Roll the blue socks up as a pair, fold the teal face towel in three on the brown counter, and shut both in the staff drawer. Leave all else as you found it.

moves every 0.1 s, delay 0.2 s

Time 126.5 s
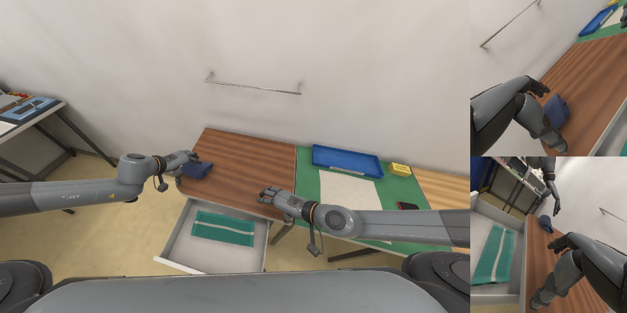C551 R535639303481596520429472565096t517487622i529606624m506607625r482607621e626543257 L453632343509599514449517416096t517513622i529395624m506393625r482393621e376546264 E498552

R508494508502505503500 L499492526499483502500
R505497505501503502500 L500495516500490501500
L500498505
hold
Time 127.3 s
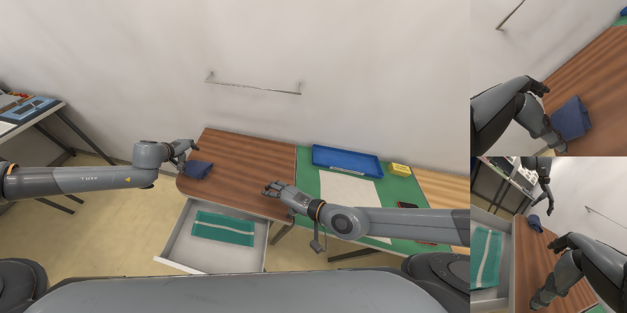C551 R537636306478594525435467569096t517487622i529606624m506607625r482607621e626542255 L452629352504599513470514406096t517513622i529395624m506393625r482393621e379547271 E498552

hold
hold
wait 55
L500512502499500501500
L500525504498500501500
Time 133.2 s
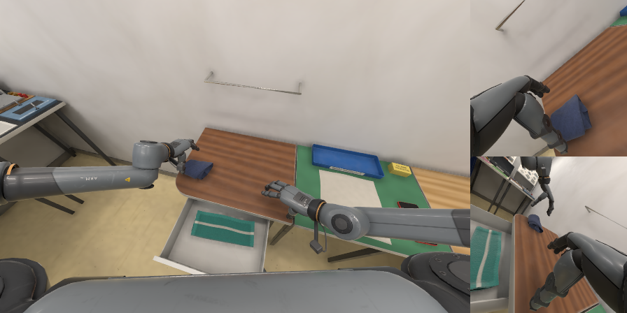C551 R537636306478594525435467569096t517487622i529606624m506607625r482607621e626542255 L452629352504599514470514406096t517513622i529395624m506393625r482393621e379547271 E498552

L501530504
L501529504499501500500
L501529504498501500500
L501528504
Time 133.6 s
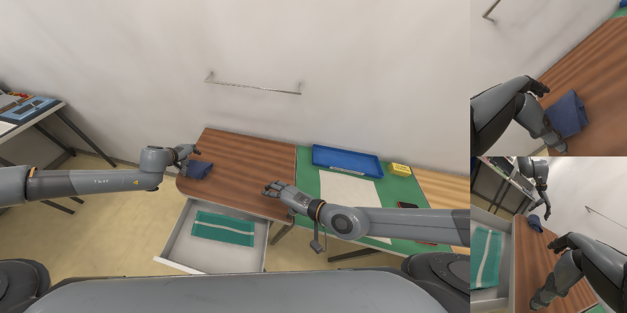C551 R537636306478594525435467569096t517487622i529606624m506607625r482607621e626542255 L452641354503599511469511406096t517513622i529395624m506393625r482393621e381555275 E498552

L501528503499500501500
L500527503499501501500
L500517502
hold
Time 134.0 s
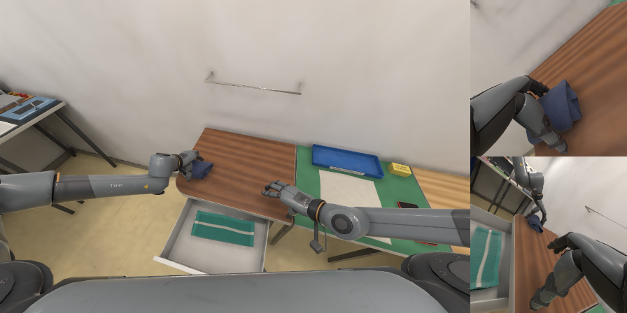C551 R537636306478594525435467569096t517487622i529606624m506607625r482607621e626542255 L452653356502600509468509406096t517513622i529395624m506393625r482393621e384563278 E498552

hold
Lt500497501i500503501m500503500r500504500
Lt500492502i499508501m500508500r501509500
Lt500488502i499512501m500512500r501513500
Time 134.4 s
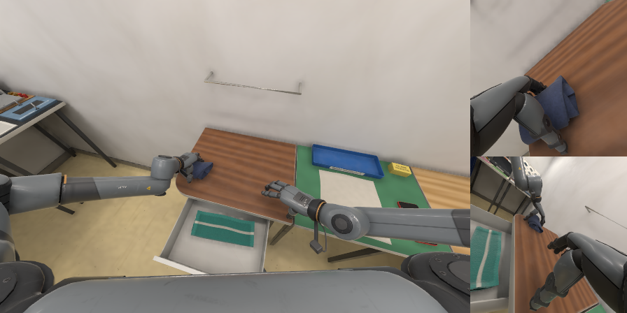C551 R537636306478594525435467569096t517487622i529606624m506607625r482607621e626542255 L452655356502600509468509406096t517513622i529396624m506394625r482394621e384564278 E498552

Li499510500m500512500r501513500
Lt500488500m500512500r501513500
Lt500488500i500505499m500512500r501513500
Lt500489500i499509499m500512500r501513500
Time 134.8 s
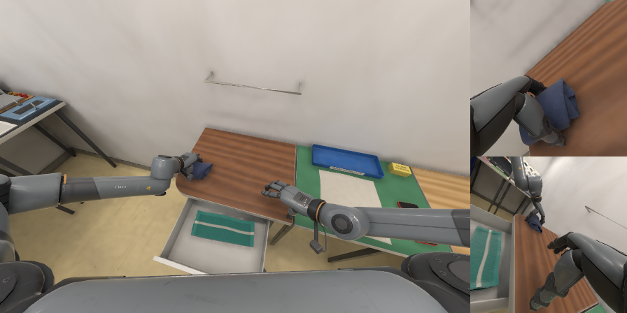C551 R537636307478594525435467568096t517487622i529606624m506607625r482607621e626542255 L452654356502600508468509406078t517502624i528409625m506408625r484410621e384564278 E498552

Lt500488500i499510500m500511500r500505500
Lt500488500i499510500m500505500r500504500
Li500505500m500504500
Lt500496500i500503500
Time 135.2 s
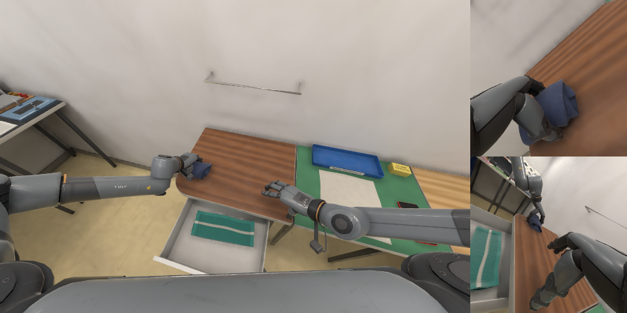C551 R537636306478594525435467568096t517487622i529606624m506607625r482607621e626542255 L453654356502600508468509406054t517490624i527419625m506421625r484420621e384564278 E498552

Lt500501500m500501500r500502500
Lt501487499i499509499m500504499r501507500
Lt502473495i499516497m500508498
Lt502470494i499517497m500509498r501506500
Lt501483496m500508499r501507500
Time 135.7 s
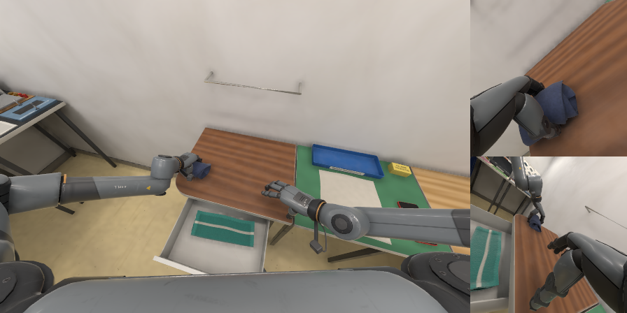C551 R537636306478594525435467568096t517487622i529606624m506607625r482607621e626542255 L452654356502600508468509406042t517483623i526426625m506424624r485425621e384564278 E498552

Lt500498500i500505500m500506500r501508500
Lt500503501i500503500r501508500
Lt500504502m500503501
Lt500504501i500501500r500504500
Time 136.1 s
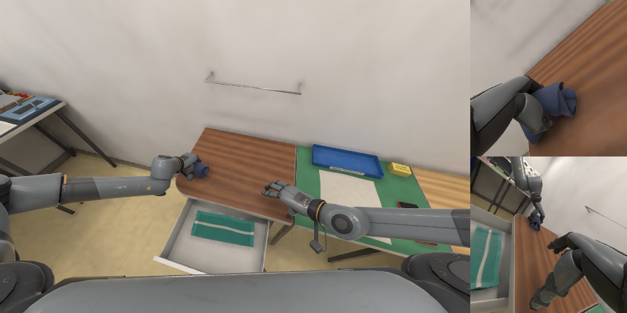C551 R537636306478594525435467569096t517487622i529606624m506607625r482607621e626542255 L452655356502600509468509406016t518466621i525436623m506432623r486434621e384564278 E498552

Lr500503500
Lt500502501i500501501m500502500r500503500
Li500501501m500501500
Lt499501500
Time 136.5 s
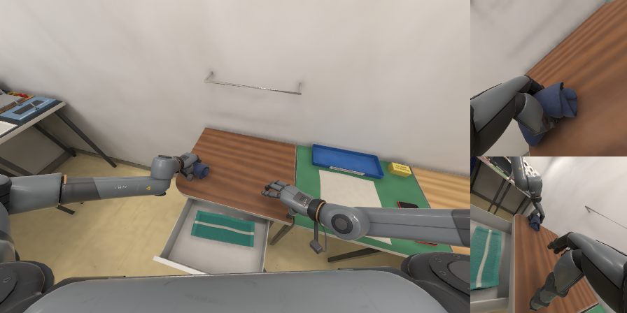C551 R537636306478594525435467569096t517487622i529606624m506607625r482607621e626542255 L453655356502600509468509406021t518472623i525436624m506434624r486439621e384564278 E498552

Lt499500500m500501500r500502500
hold
hold
Lm500501500
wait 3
Lr500501500
L501498498
L502487490499505500500
L504475481498510501500
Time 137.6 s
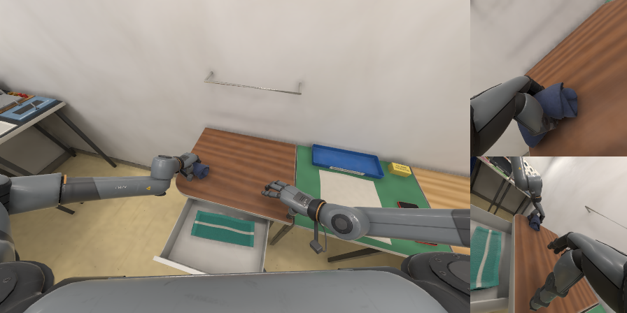C551 R537636306478594525435467569096t517487622i529606624m506607625r482607621e626542255 L453655356502600509468509406022t517474623i525436625m506436624r486442621e384564278 E498552

L505469476498512501500t500499500
L505470477498511501500m500501500
L503482486499507501500
L501494496
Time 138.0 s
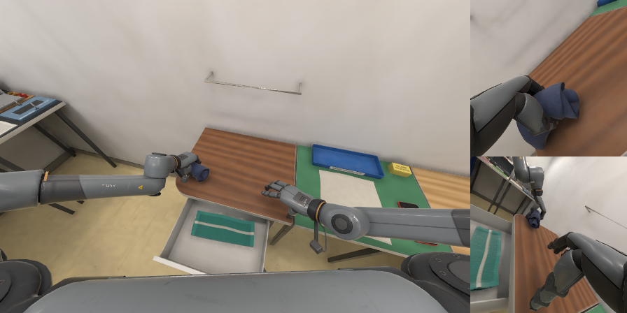C551 R537636306478594525435467569096t517487622i529606624m506607625r482607621e626542255 L454644348502600506455507411022t517474623i525436625m506436624r486442621e380552274 E498552

hold
Li500501500
L500500500
hold
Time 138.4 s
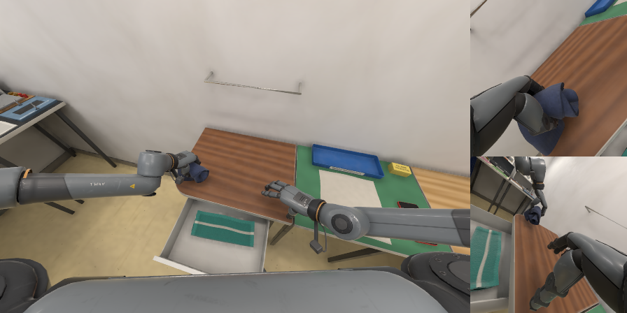C551 R537636306478594525435467569096t517487622i529606624m506607625r482607621e626542255 L455641345502600506451506413021t517474623i525436625m506436625r486442621e380551273 E498552

hold
hold
hold
hold
hold
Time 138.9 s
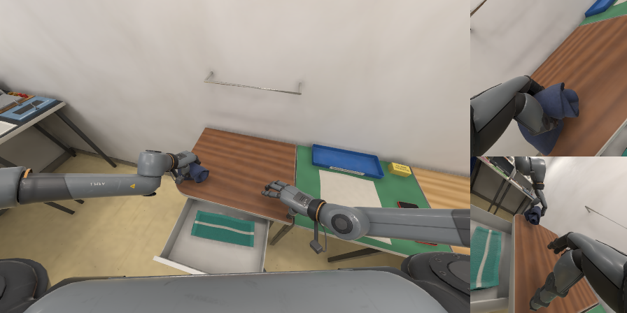C551 R537636306478594525435467569096t517487622i529606624m506607625r482607621e626542255 L455641345502600506451506413021t517474623i525437625m506436625r486442621e380551273 E498552

hold
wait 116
L506501486500508500500
L512501472500515499500
L513501467500518499500e496492493
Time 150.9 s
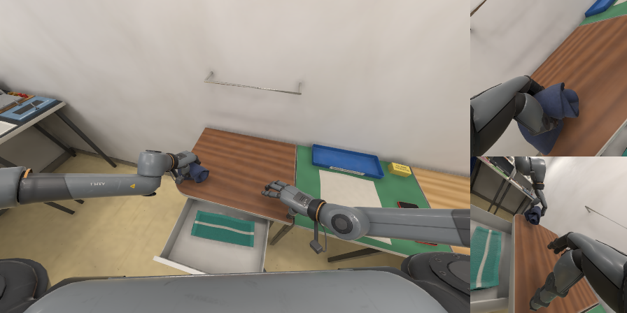C551 R537636306478594525435467569096t517487622i529606624m506607625r482607621e626542255 L456641343502600506447506415021t517474623i525437625m506436625r486442621e379550272 E498552

L513502467500518500500
L514502469500518500500
L514503468499518500500
L514502468499518499500
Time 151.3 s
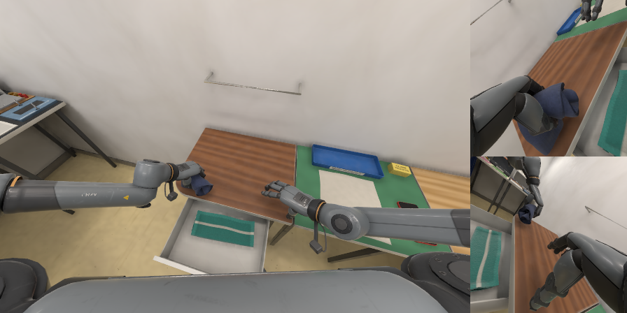C551 R537637307478594525435467569096t517487622i529606624m506607625r482607621e626542255 L462642329504600505426506433021t517474623i525437625m506436625r486442621e378548270 E498552

L514501468499518499500
L514503467500518499500
L514505467500518499500
L514508466500517499500
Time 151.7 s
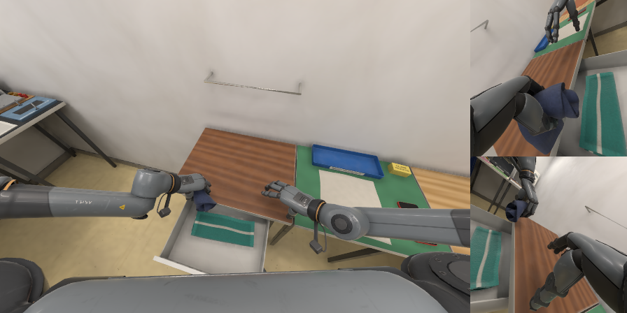C551 R537637306478594525435467569096t517487622i529606624m506607625r482607621e626542255 L468643314506600504411507455021t517474623i525437625m506436625r486442621e378546271 E498552

L515511464500517498500
L515516462500517496500
L516519461500517495500
L516522460500517495500
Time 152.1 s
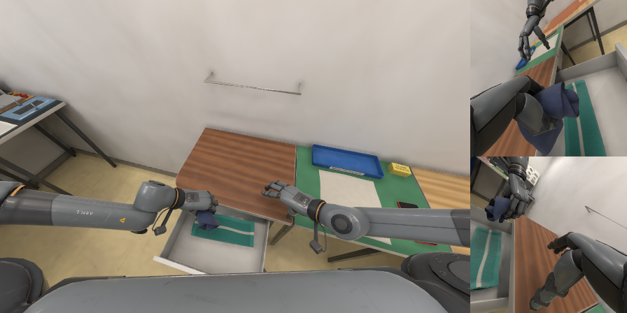C551 R537637306478594525435467569096t517487622i529606624m506607625r482607621e626542255 L475648298510599503403510480021t517474623i525437625m506436625r486442621e379549273 E498552

L516523460500516495500
L514526463500515494500
L511529468499513493500
L506533477499509492500
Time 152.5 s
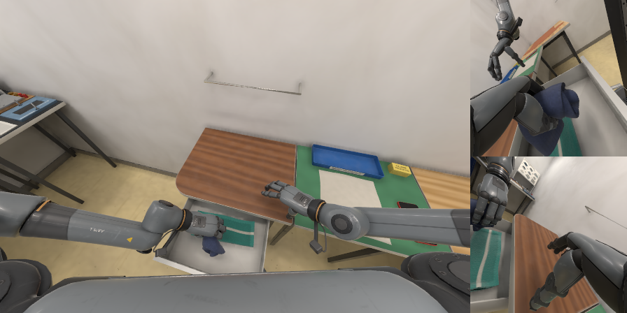C551 R537637306478594525435467569096t517487622i529606624m506607625r482607621e626542255 L482659281518598500402518505021t517474623i525437625m506436625r486442621e381562274 E498552

L500536486499506491500
L493535493499504493500
L487531499499502495500
L480524503500501499500
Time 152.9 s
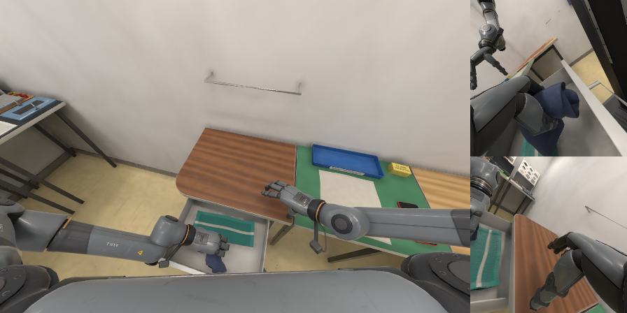C551 R537637306478594525435467569096t517487622i529606624m506607625r482607621e626542255 L483674274530595496406530515021t517474623i525437625m506436625r486442621e384576270 E498552

L476517504501500503500
L474513505501500506500
L476511506501500508500
L478510507502500511500
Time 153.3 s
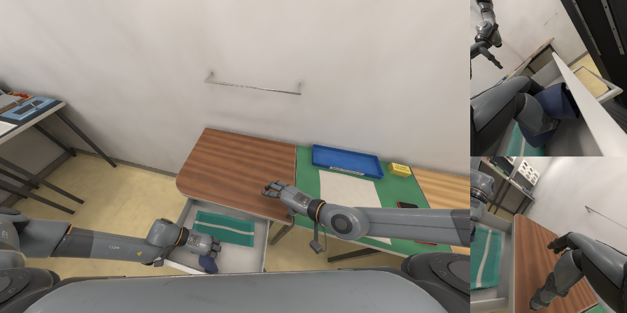C551 R537637306478594525435467569096t517487622i529606624m506607625r482607621e626542255 L473683276527596496405528516021t517474623i525437625m506436625r486442621e383577268 E498552

L481509506502500511500
L489505503501500507500
hold
hold
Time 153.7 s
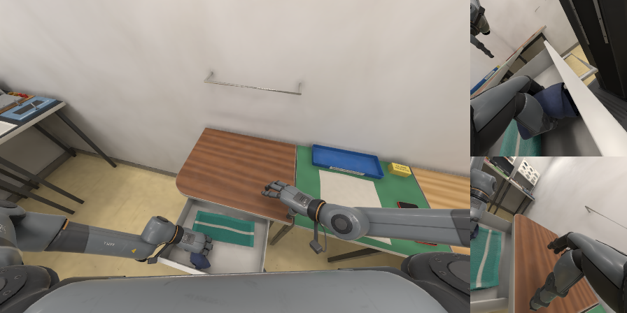C551 R537637306478594525435467569096t517487622i529606624m506607625r482607621e626542255 L465686278514599498402514516021t517474623i525437625m506436625r486442621e383573271 E498552

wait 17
Lt500500501i500499500m500499500r500499500
L500499500500500501500t500511502i501488502m500487502r499486502
L500499500500500502500t500525501i503472501m500477502r497468502
L501499500t500529499i503467499m500473500r497464500
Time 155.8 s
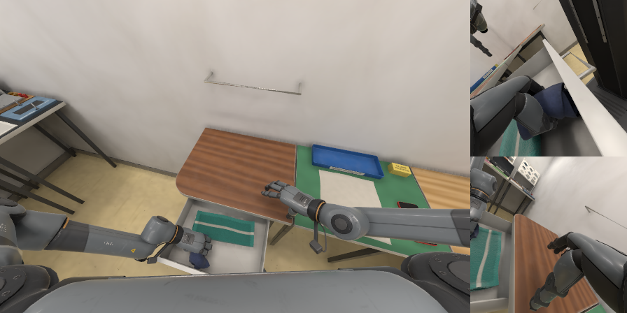C551 R537637306478594525435467569096t517487622i529606624m506607625r482607621e626542255 L465686278513599498402514516022t517474624i525436625m506436625r486441621e383573272 E498552

L501499500500500501500t500522498m500480499
L500499500m500485498r499486498
L500499500501500501500
L500499500501500502500i500499500r500497499
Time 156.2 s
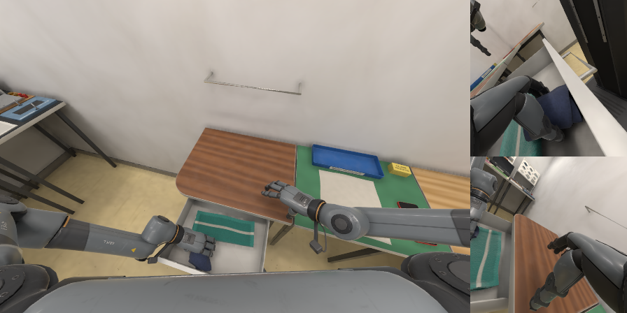C551 R537637306478594525435467569096t517487622i529606624m506607625r482607621e626542255 L465686278511599498402511516082t517503624i528403625m506408625r483405622e384572273 E498552

hold
L500499500500500501500
L500499500500500501500
L500498500500500501500
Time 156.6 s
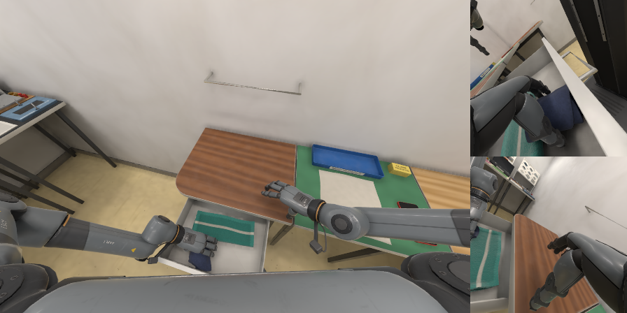C551 R537637306478594525435467569096t517487622i529606624m506607625r482607621e626542255 L465686278509600499402509516088t517506623i528401625m506401624r483401621e384572273 E498552

L500496500500500502500
L500491500t500496500i500503500m500503500r500503500
L501479501501500503500t500494500i499505500m500505500r500505500
L501465501501500504500t500494500i499505500m500505500r500505500
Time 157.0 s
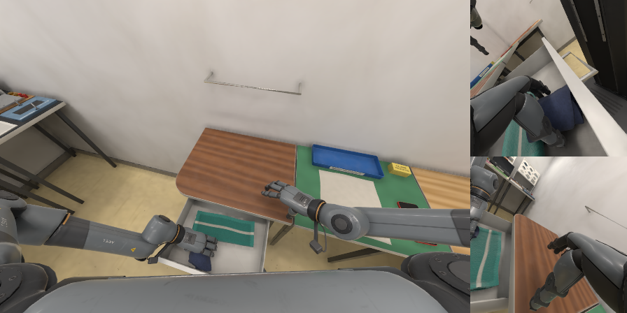C551 R537637306478594525435467569096t517487622i529606624m506607625r482607621e626542255 L465684278507600499402507516088t517506623i528401625m506401624r483401621e384569275 E498552

L501455502500500504500t500495501m500502500r500504500
L501453502500500504500t501485501i499508501m500505500
L501470501500500503500t500499500i500501500m500501500
L501490500t500503499m500501500
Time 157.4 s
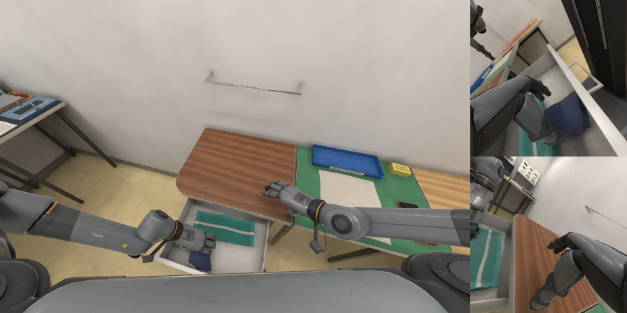C551 R537637306478594525435467569096t517487622i529606624m506607625r482607621e626542255 L465668279502600500401502516076t517498624i528407625m506406624r483406621e383552280 E498552

hold
hold
R500500500
hold
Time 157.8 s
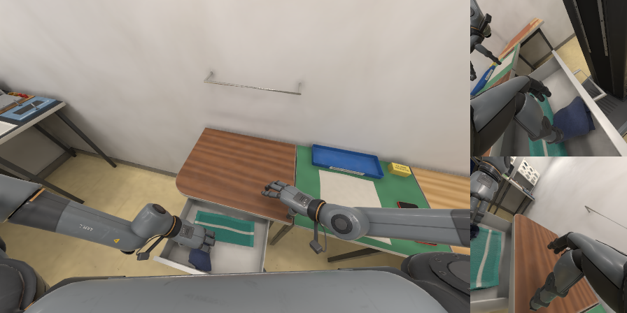C551 R537637306478594525435467569096t517487622i529606624m506607625r482607621e626542255 L465663279500600500401500516074t517498623i528408625m506408624r483407621e384549281 E498552

hold
hold
hold
hold
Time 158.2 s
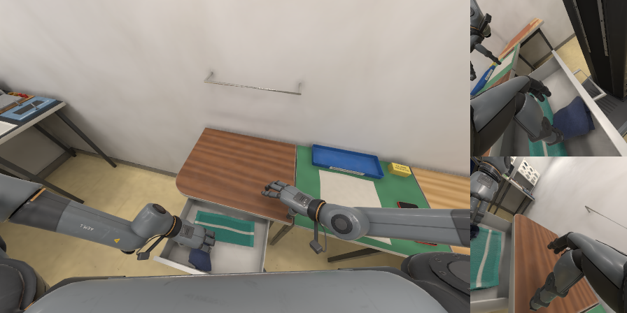C551 R537637306478594525435467569096t517487622i529606624m506607625r482607621e626542255 L465663279500600500401500516075t517499623i528407625m506408624r483407621e384549281 E498552

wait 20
L493497492500495494500t500497500i500501500m500501500r500502500
L486494484500490488500t500493500i500505500m500505500r500505500
L482494481501489487500r500505500
L483495482501490488500t500494500i500505500m500505500r500505500
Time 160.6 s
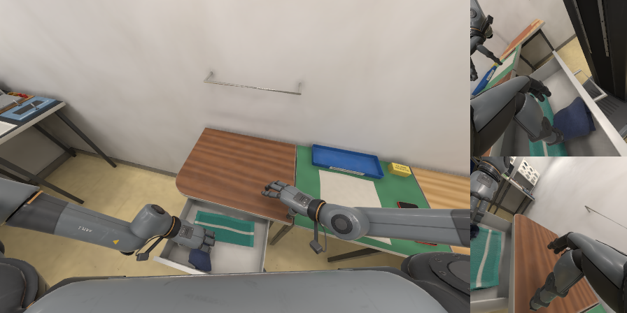C551 R537637306478594525435467569096t517487622i529606624m506607625r482607621e626542255 L463662276506600500401506511074t517498623i528408625m506408624r483408621e377551267 E498552

L484495484501490488500t500494500i500505500m500505500r500505500
L484495485501490488500t500494500i500505500m500505500r500505500
L484495483501489488500i500505500m500505500r500505500
L484496482501489487500t500495500i500505500m500505500r500505500
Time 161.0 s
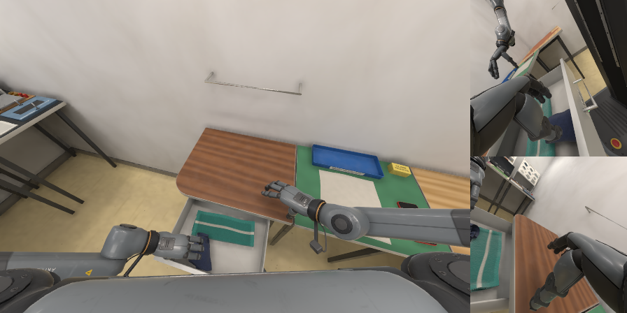C551 R538637307478594525435467568096t517487622i529606624m506607625r482607621e626542255 L457659270524597504403525496059t517490623i527415625m506415625r484414621e372551244 E498552

L484498482501489486500i500505500m500505500r500505500
L485500483502489486500t500496500i500505500m500505500r500505500
L486502484504489486500t500497500i500505500m500505500r500505500
L488505485505489486500t500497500i500505500m500505500r500505500
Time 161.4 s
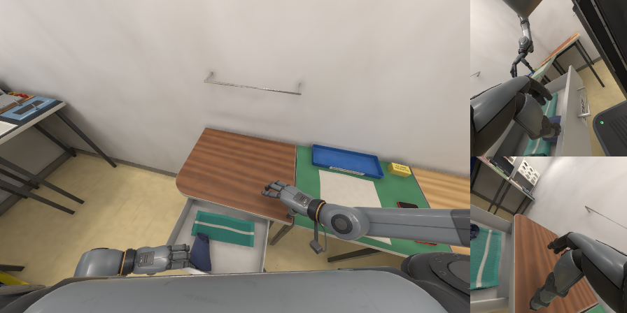C551 R538637307478594525435467568096t517487622i529606624m506607625r482607621e626542256 L451658262543590511412544481048t517485623i527421625m506421625r484420621e372548236 E498552

L489508485505490486500t500497500i500505500m500505500r500505500
L489509486505491486500t500497500i500505500m500505500r500505500
L490510487506490486500t500497500i500505500m500505500r500505500
L491511488506490486500t500497500i500505500m500505500r500505500
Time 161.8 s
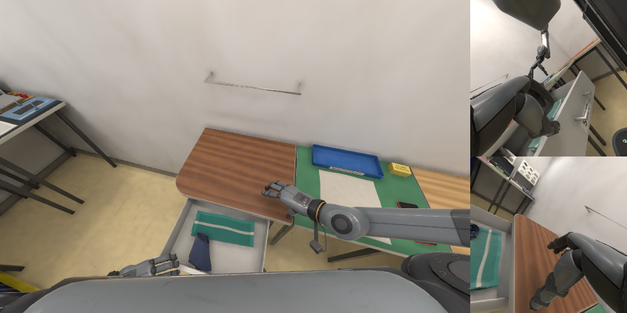C551 R537637306478594525435467568096t517487622i529606624m506607625r482607621e626542255 L445660256558577525428563472039t517481623i526427625m506427625r485426621e372557232 E498552

L492513488506491486500t500496500i500505500m500505500r500505500e508538493
L493517490507491486500i500505500m500505500r500505500e511542494
L495523494508490487500t500496500i500505500m500505500r500505500
L497530498508490488500t500496500i500505500m500505500r500505500
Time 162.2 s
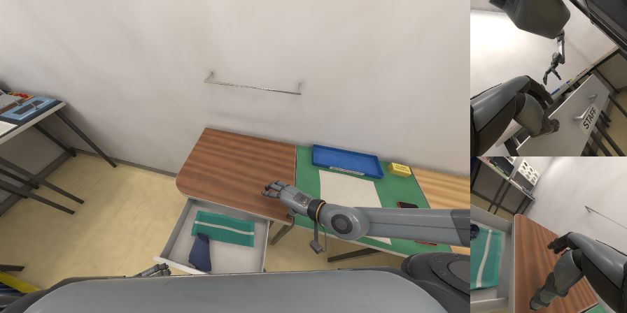C551 R537636306478594525435467569096t517487622i529606624m506607625r482607621e626542255 L442664252568560541448580470029t517478623i525433625m506433625r486432621e375573229 E498551

L499532503508491488500t500496500i500505500m500505500r500505500
L502529510507491490500t500496500i500505500m500505500r500505500
L505523519506492493500t500496500i500505500m500505500r500505500
L508515530504493496500t500496500i499505500m500505500r500505500
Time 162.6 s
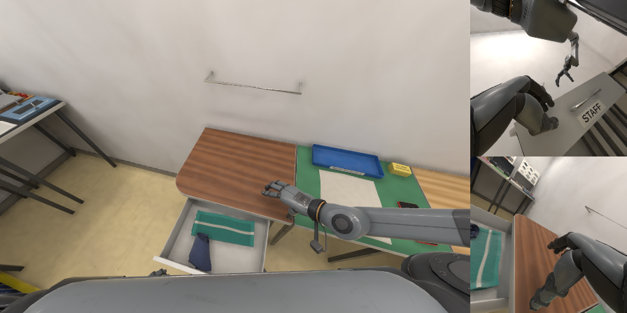C551 R538636306478594525435467568096t517487622i529606624m506607625r482607621e626541255 L440676252571540558469592475019t517474623i525438625m506439625r486438621e388596225 E498552

L511509537502494498500t500496500i499505500m500505500r500504500
L513505547501494499500t500496500i499506500m500505500r500501502
L514503550501495499500t500496500i500505500m500505500r500500502e506508518
L515502551501495499500t500495500r500499503e507508520
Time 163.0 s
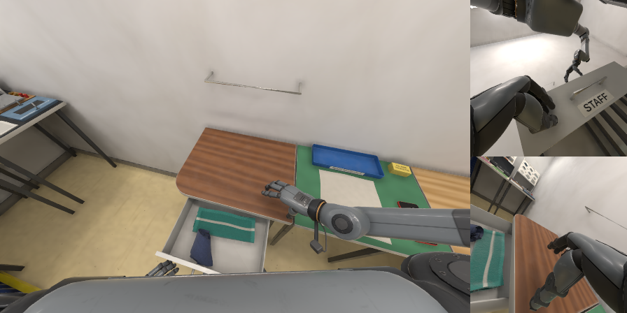C551 R538636307478594525435466568096t517487622i529606624m506607625r482607621e626541256 L444681265566532568477595478008t517469623i524444625m506445625r487449618e395604228 E498552

R501501501 L515502551501495499500t500495500
L514502550501495499500t500495500
L514502550501495499500t500495500
L514502550500495499500t500495500
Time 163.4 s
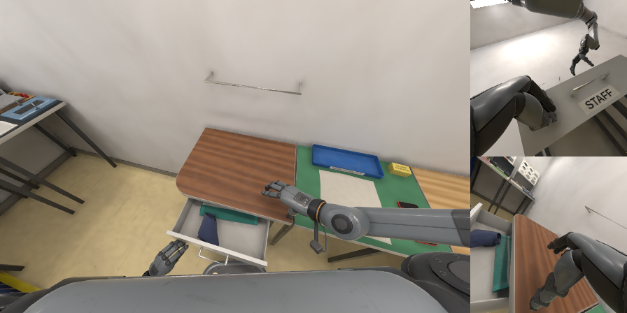C551 R538636307478594525435467568096t517487622i529606624m506607625r482607621e626542255 L449682284561529574481596478000t517464623i524448625m506449625r487453618e399608234 E498552

L514502551501495499500t500498499i500502499
R499500502 L514502550501495499500t501487495i499508496m500503498e516510522
L514501549501496499500t501489496i499508497m500502499e517509523
L513501545501496500500t500497499i500502499m500499500e518508521
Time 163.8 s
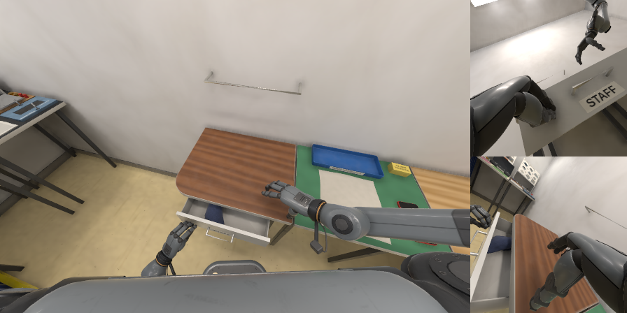C551 R538636307478594525435467568096t517487622i529606624m506607625r482607621e626542256 L455683304555526579485597479000t517461623i524448625m506450624r487453619e406613241 E498552

L511501540500497500500
L509501534500498500500
L507501529500498500500
L506500525m500500501
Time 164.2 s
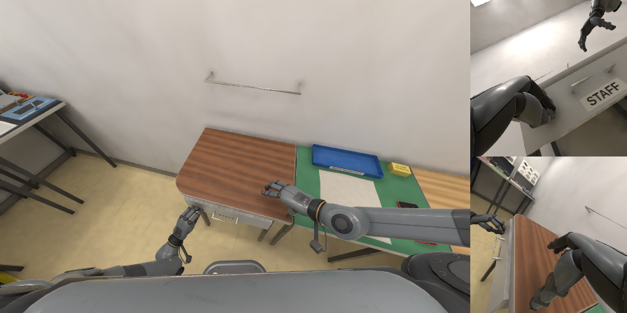C551 R537636307478594525435467568096t517487622i529606624m506607625r482607621e626542256 L459683320550524583487597479000t517460623i524448624m506450623r487453619e413616248 E498552

L505500521
L503500513
hold
hold
